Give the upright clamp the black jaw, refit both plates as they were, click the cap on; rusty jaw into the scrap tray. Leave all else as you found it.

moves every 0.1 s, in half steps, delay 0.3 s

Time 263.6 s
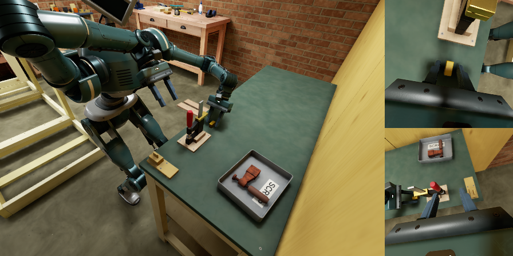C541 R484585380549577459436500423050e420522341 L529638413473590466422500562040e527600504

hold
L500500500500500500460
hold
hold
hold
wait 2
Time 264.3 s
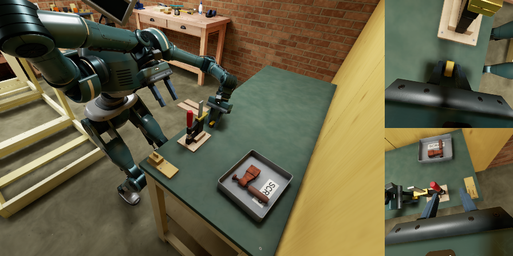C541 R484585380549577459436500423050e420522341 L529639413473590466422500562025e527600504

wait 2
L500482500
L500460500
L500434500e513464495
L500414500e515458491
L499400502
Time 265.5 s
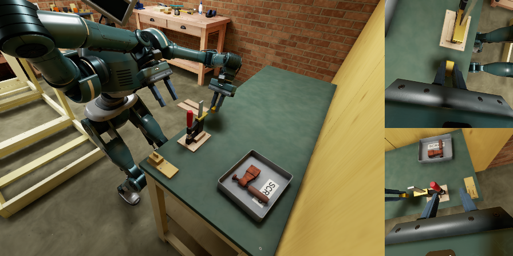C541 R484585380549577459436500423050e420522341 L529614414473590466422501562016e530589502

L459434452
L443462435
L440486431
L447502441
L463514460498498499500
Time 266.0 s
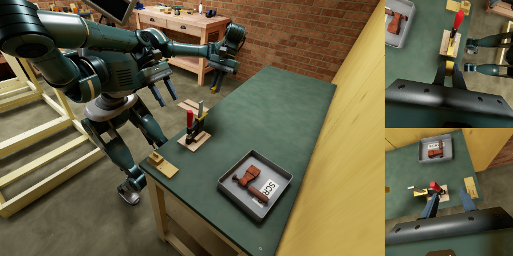C541 R484585380549577459436500423050e420522341 L524588408473590466422499562016e533577490

L481520479
L493514491
Le500496500
L500500500
hold
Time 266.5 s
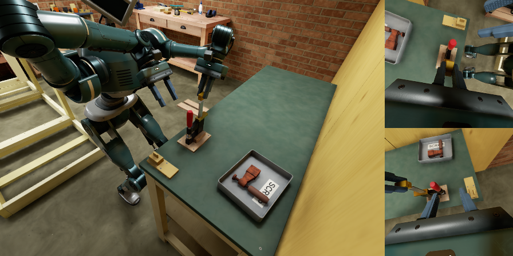C541 R484585380549577459436500423050e420522341 L512589394473590466421500562016e531576478

hold
hold
hold
L500502500501502498500
L500506500
L498510499
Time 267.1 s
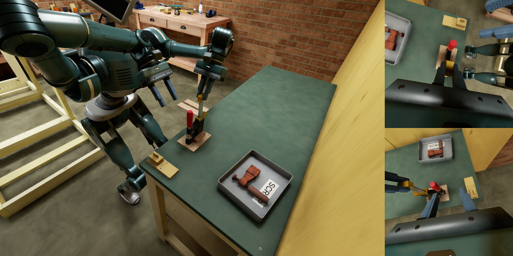C541 R484585380549577459436500423050e420521341 L512590394473590466421500562016e531576478

L498512499
L500514500
L500514500
L500508500
L500502500501500498500
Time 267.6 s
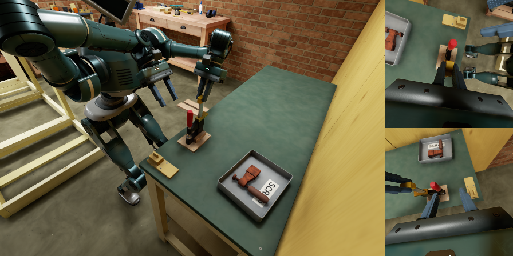C541 R484585380549577459436500423050e420521341 L512592394474590466422501562016e531577479

hold
hold
L500506500
L500514500
L500518500
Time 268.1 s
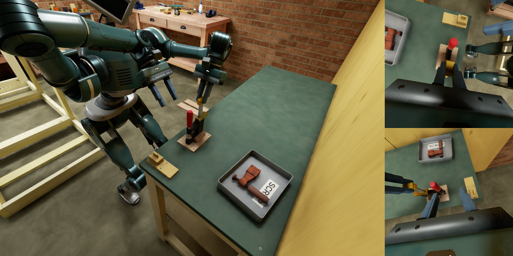C541 R484585380549577459436500423050e420521341 L512593394474591467422501562016e531578479

L500522500
L500528500
L500534500
R503502499 L500542500
L500548500
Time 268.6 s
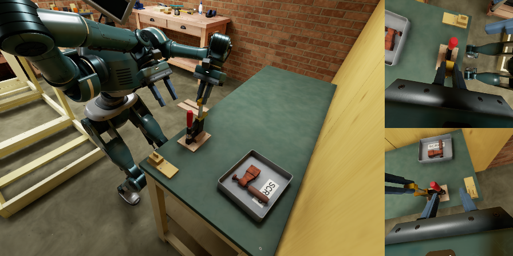C541 R484584380549577459436500423050e420521341 L512595394474590466422501562016e531579480

hold
hold
hold
hold
L500524500
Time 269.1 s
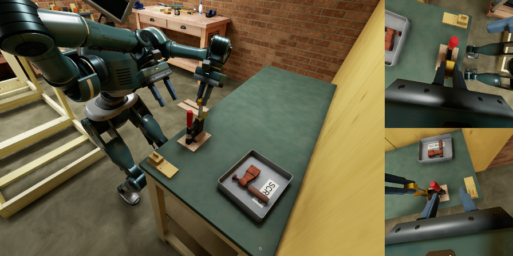C541 R484585380549577459436500423050e420521341 L512596394474590465422501562017e531580480

L500514500
L500504500
L500498500
L500496500
hold
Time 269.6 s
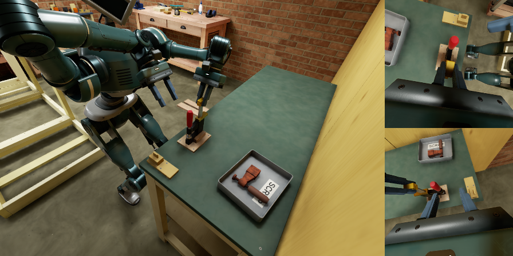C541 R484585380549577459436500423050e420521341 L512597394474590466422501563016e531580480

hold
L500496500501500498533
L500498500
L500502500
L500502500
L503492503
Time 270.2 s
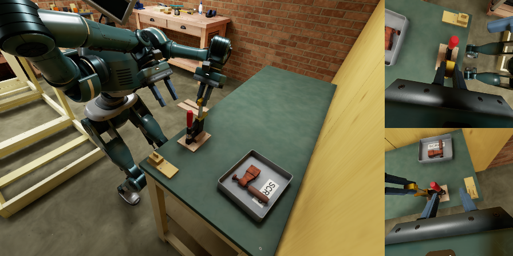C541 R484585380549577459436500423050e420521341 L512596394474590466422501562021e531580480

L507476509
L516454520
L522436529
L529432539e502450525
L534440543e502444536
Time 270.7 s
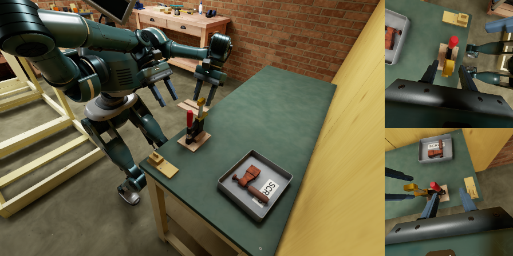C541 R484585380549577459436500423050e420521341 L513594395474591466422501562049e532578480

L528456536e500462530
L518470523e499476517
L509486510e499484513
hold
hold
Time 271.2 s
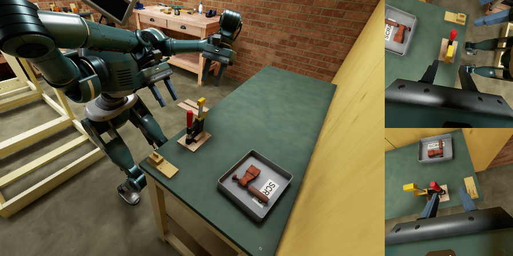C541 R484585380549577459436500423050e420522341 L520578404475591466422501562049e532567487

hold
hold
L500500500
hold
hold
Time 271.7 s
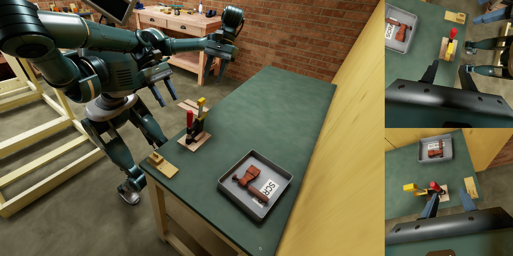C541 R484585380549577459436500423050e420522341 L521576406475591466422501562049e532565488

hold
hold
hold
hold
hold
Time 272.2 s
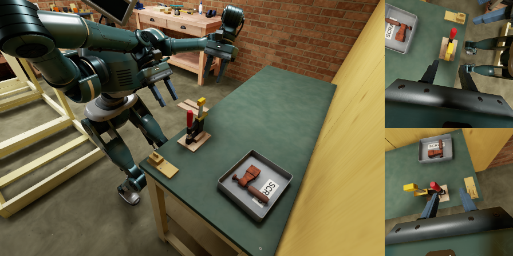C541 R484585380549577459436500423050e420522341 L521576406475591466422501562049e532565488

done
